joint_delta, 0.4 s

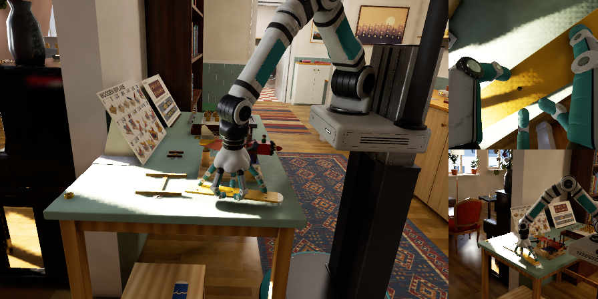R joints -37 38 105 -6 40 -40, 477 289 37, -1 -10 -100, 14 99 -10, 52, tips 0 -41 142, 94 -32 142, 18 25 135, -18 25 135, -99 -33 140. Torso joints 709. Base. Camera 514 1087 455, -1 -94 -34, -100 0 4

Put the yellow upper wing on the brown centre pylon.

R606534373541592712485t500532479i494503503m506482494r494483493l500501499 B500500500
